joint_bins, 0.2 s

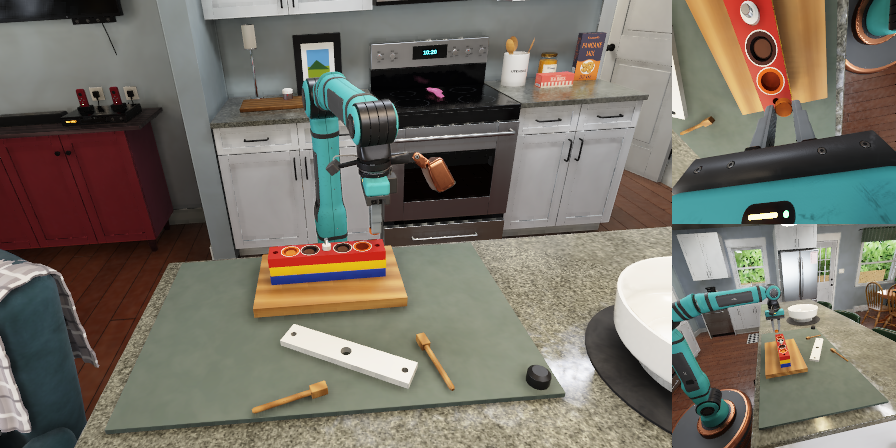R joints -27 -6 95 1 92 -81, 529 241 152, -1 1 -100, -95 -31 0, 23. Base. Camera 1345 391 610, -84 -25 -48, -25 97 -5

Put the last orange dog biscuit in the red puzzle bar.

132 129 132 128 123 124 51 128 128 128
